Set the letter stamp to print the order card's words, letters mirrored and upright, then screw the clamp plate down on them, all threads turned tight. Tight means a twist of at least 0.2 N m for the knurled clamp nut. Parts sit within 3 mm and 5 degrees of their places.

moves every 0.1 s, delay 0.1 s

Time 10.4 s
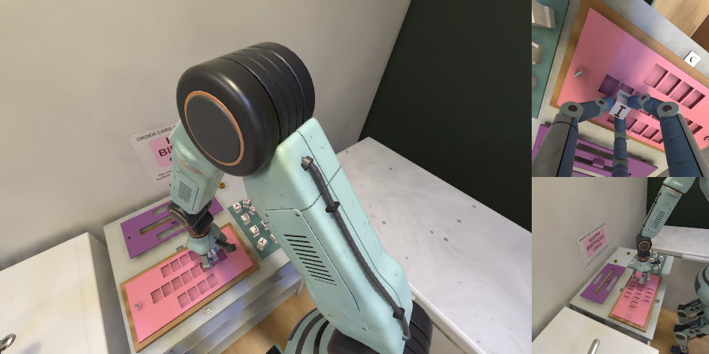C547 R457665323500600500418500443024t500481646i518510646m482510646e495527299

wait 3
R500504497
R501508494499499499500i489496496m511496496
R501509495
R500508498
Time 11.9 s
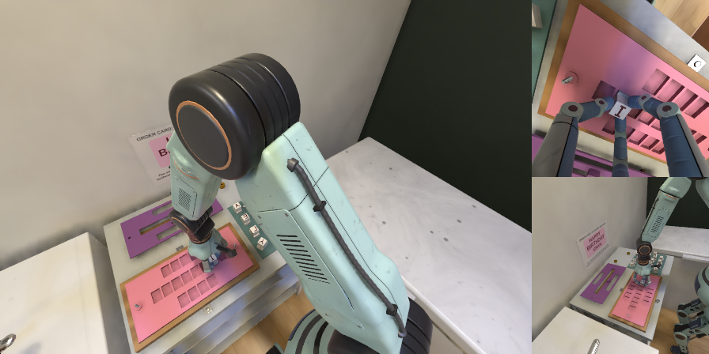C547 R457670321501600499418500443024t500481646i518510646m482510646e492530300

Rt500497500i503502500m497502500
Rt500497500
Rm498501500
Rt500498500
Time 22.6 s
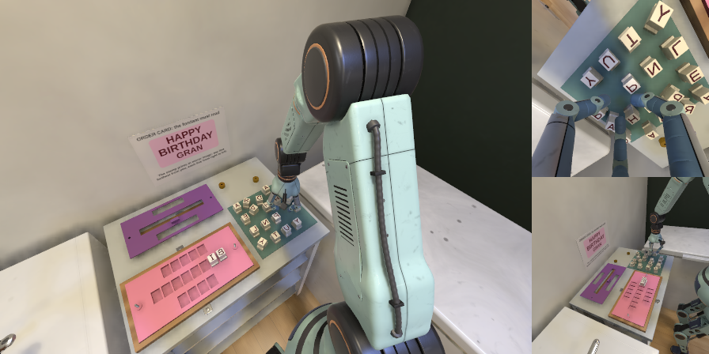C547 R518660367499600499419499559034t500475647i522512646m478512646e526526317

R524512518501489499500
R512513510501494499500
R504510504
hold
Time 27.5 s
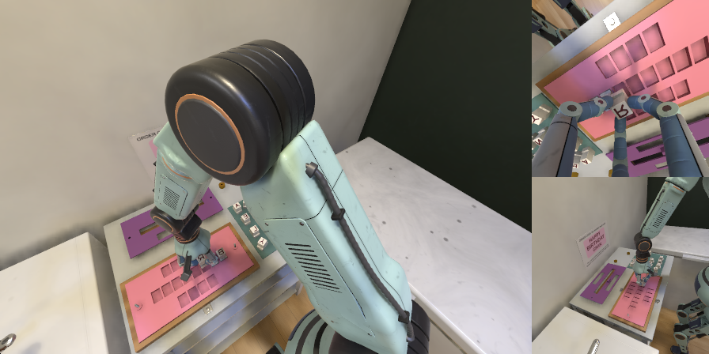C547 R452662317501600500410501543025t500480646i517510646m482510646e495526295

R500508500
hold
Rm506495497
hold
hold
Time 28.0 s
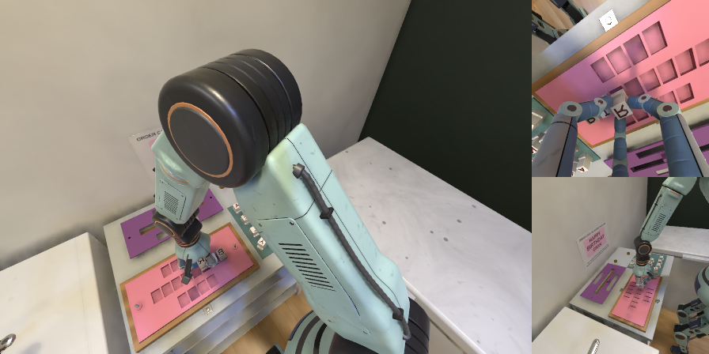C547 R451665317501600500410500543025t500480646i517510646m482510646e492528296

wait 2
R501505501
R502510501499500499500
R501509501
R500506501
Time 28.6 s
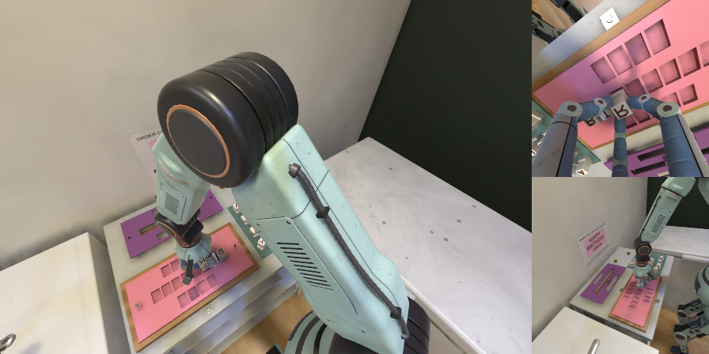C547 R452667317501600499410501543025t500480646i517510646m482510646e491529297

R500506500
R500506500
R500504500
hold
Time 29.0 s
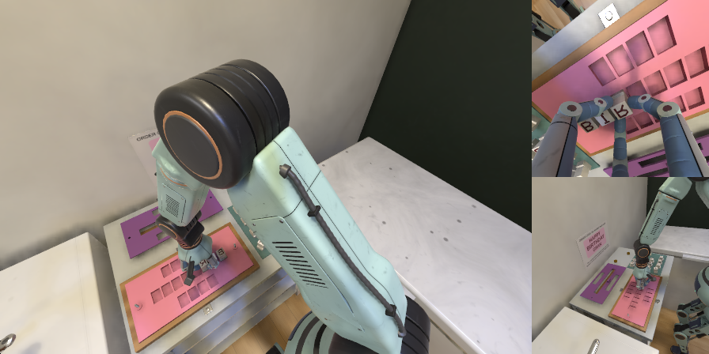C547 R452670318501600499410502543025t500480646i517510646m482510646e490531298

Ri497497499
hold
Rt500504498i498498499m505496498
Rt500501499i499499499m502499499
Rt500499500i501501500m499501500
Rt500497500i502502500m497501500
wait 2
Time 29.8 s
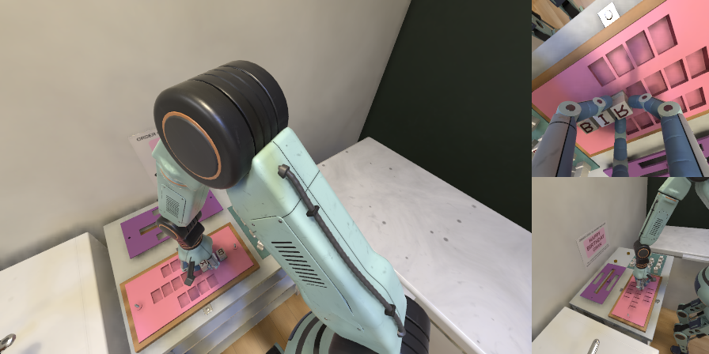C547 R452670317501600499410502543029t500477646i519511646m480511646e489531298

Rt500499500
Rt500499500i501501500m500501500
Ri502501501m499501501
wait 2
R500492500t500499500
R501483501500499500500
R507477509500494500500
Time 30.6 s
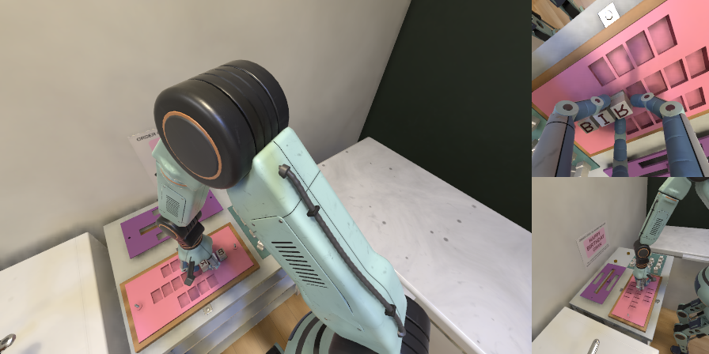C547 R452669317501600499410502543034t500475646i522513647m478512647e490531298

R514478520500486500500
R522486533500476500500
R529495543500468500500
R533499550500464500500
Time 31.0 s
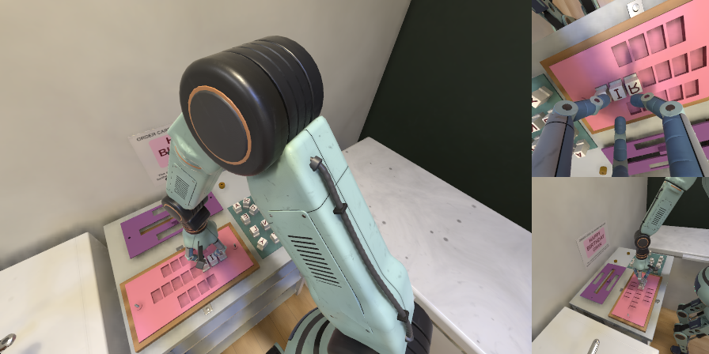C547 R457660326501600499403501524035t500475646i522513647m478512647e498526298

R534499550500464500500
R534500551501463500500
R533500550501463500500
R533501548501464499500
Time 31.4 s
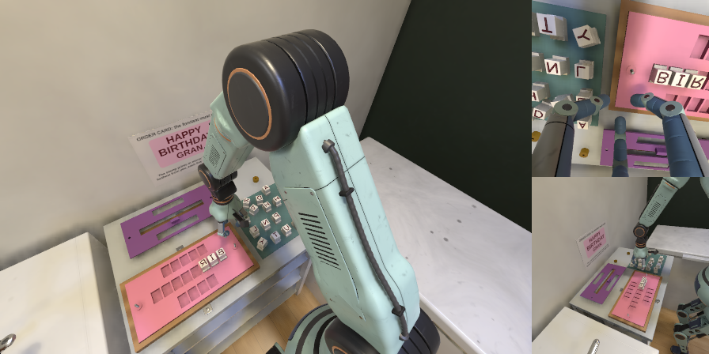C547 R472660347500600499404499471035t500475646i522513647m478512647e505527308

R531501545501466499500
R526505538501471500500
R520510530501478500500
R512513517501487499500
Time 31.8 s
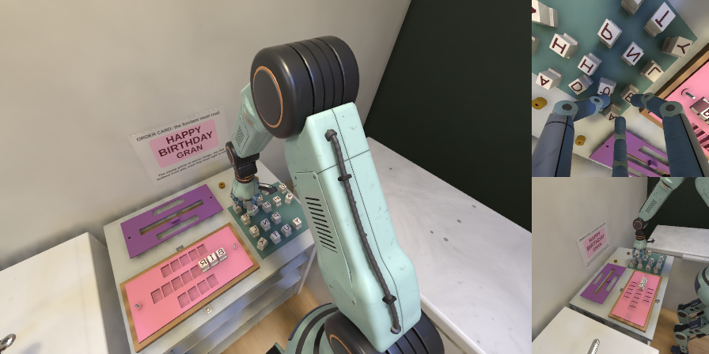C547 R485661367499600500430499429035t500475646i522513647m478512647e511531317

R505512508501494499500
R501507502
hold
hold
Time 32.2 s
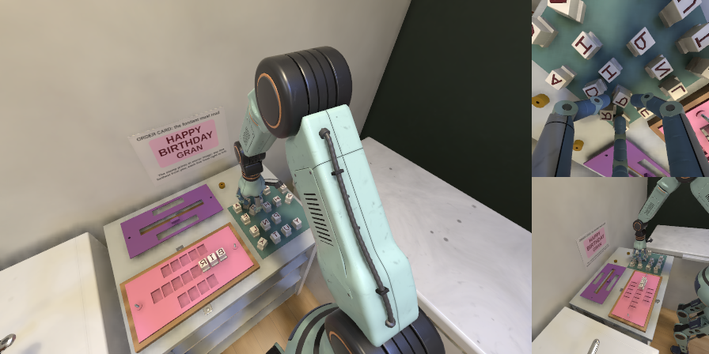C547 R488665371500600500439500421035t500475646i522513647m478512647e511535321

hold
hold
R499508499500501500500
R499515498
R499515498499501500500
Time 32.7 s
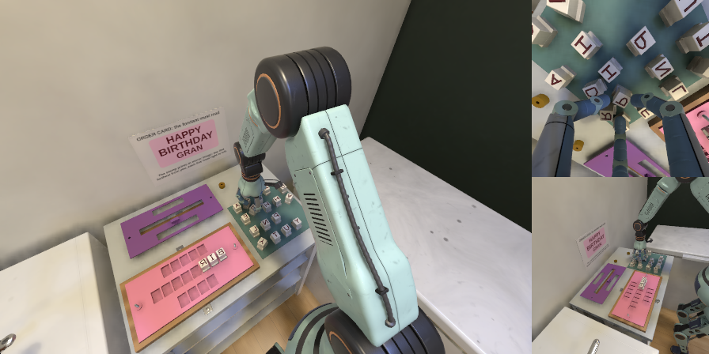C547 R488667371500600501439500421035t500475646i522513647m478512647e511535322

R500510499t500504500i496497500m505498500
R500508500
R500505500m504498500
R500502500t500501500i498499499m502499499
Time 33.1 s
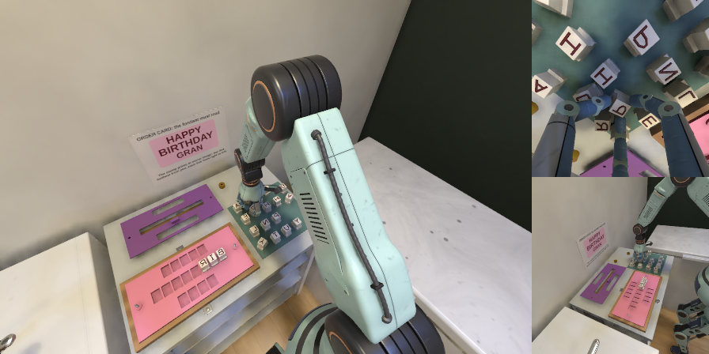C547 R488672371500600500438500421029t500477646i519511647m481511647e510538324

R500501500t500503499i494497497m506497497
Rt500506497i490495495m510494495
Rt500506497i489495495m511494495
R500499500
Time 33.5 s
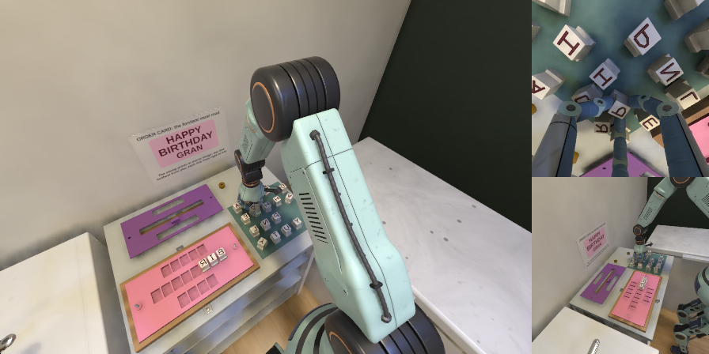C547 R488672371500600500438500421024t500480645i518509646m482509646e509539325

R500491500
R500482500
R498471497500502500500m510496496
R493465493500507500500
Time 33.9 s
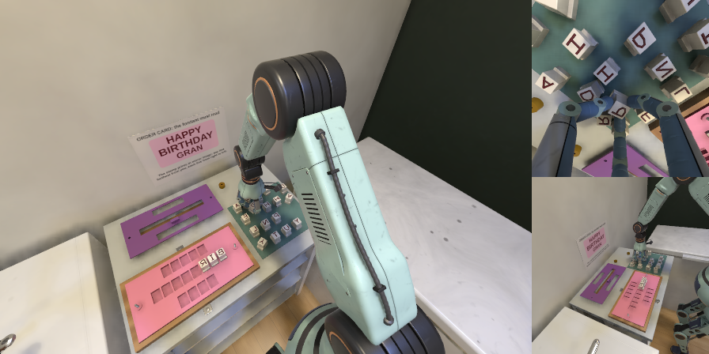C547 R488667370500600500438500422024t500480645i518509646m482509646e510536323

R481471483500517500500
R469482472500528500500
R460491465500535500500
R457497462500538501500
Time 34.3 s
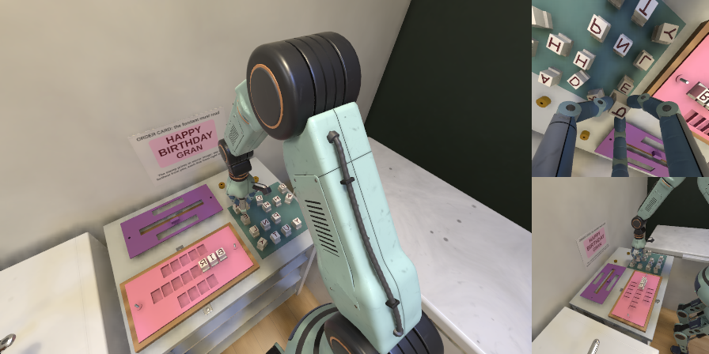C547 R478656362500600501417500444024t500480645i518509646m482509646e510529313

R455500460499541501500
R455500461499542501500
R454500460499542501500
R454500460500541501500
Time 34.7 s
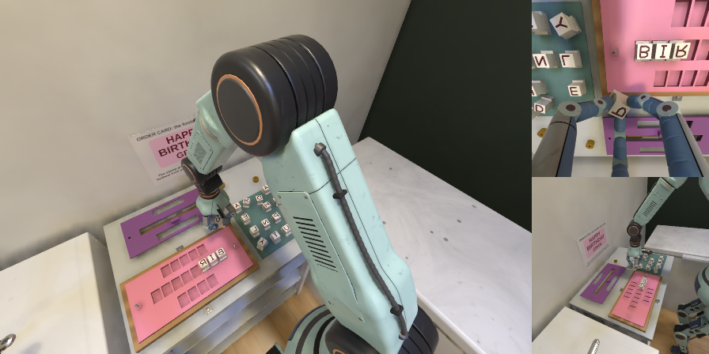C547 R458656345500600500400500502024t500480645i518509646m482509646e502528305

R455500461500541501500
R455501461499541501500
R457502463499539501500
R461504466499536501500
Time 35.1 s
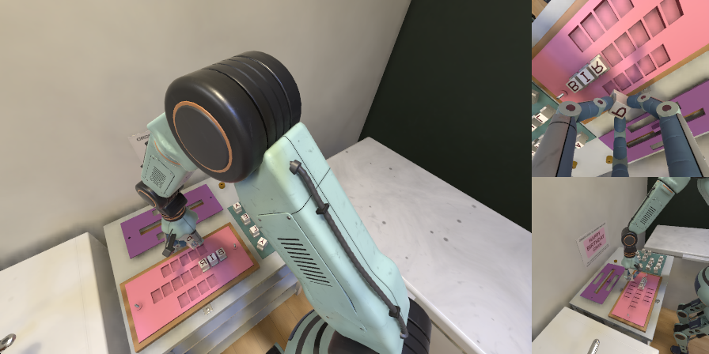C547 R439656328500600500419500558024t500480645i518509646m482509646e492529298

R472512475499526501500
R482519485500516501500m511497495
R492520494500508501500
R498515498
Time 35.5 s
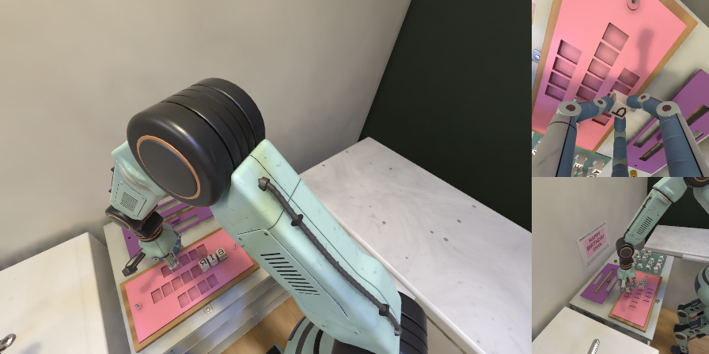C547 R428662318500600500443500582024t500480645i518509646m483510646e484534295

R501508500
hold
R500500501
hold
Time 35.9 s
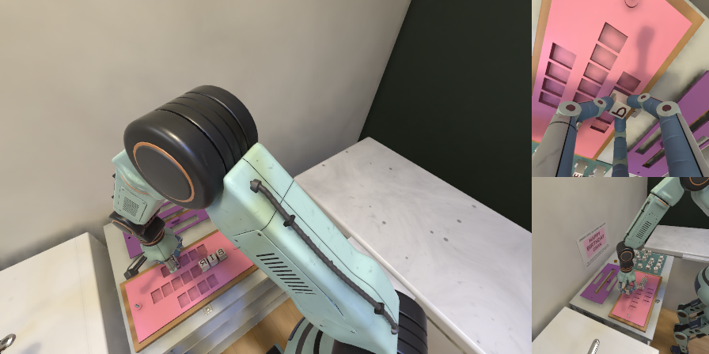C547 R428665318500600500443500582024t500480645i518509646m483510646e482536296

hold
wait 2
R500505500500500501500
R500509500t500504499i489497496
R500509500500501501500
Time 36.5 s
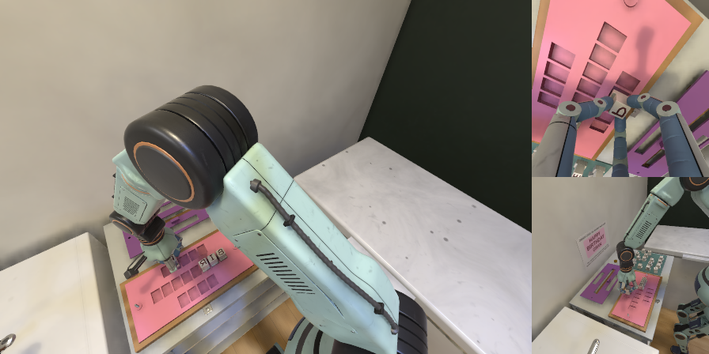C547 R428666318499600500443499582024t500480645i518509646m483510646e481537296

R500507500
R500506500i488497495
R500506500
R500504500
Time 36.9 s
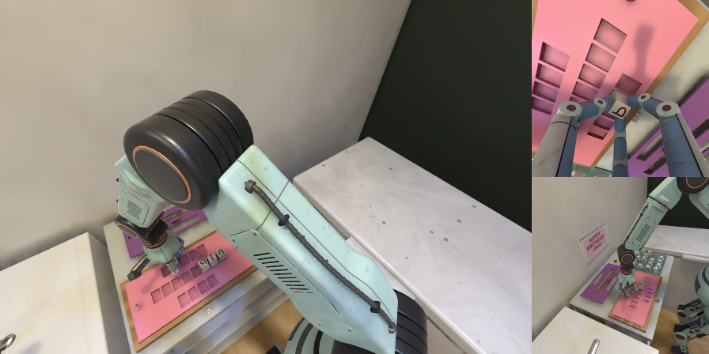C547 R428669318498600500444499583024t500480645i518509646m483510646e480538297

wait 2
Rt500503499i491497497m508497497
Rt500501500i497499499m503499499
Rt500499500i501501500m499501500
Rt500497500i502501500m498501500
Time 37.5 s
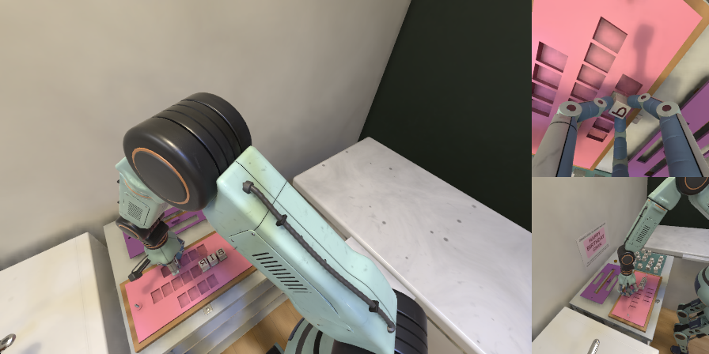C547 R428670318498600500444499583025t500480646i519509646m482510646e480539297

Ri502501500m498501500
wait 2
Rt500499500i501501500m499501500
Rt500498501i501502500m499501500
Rm498501500
hold
R500499500t500499500
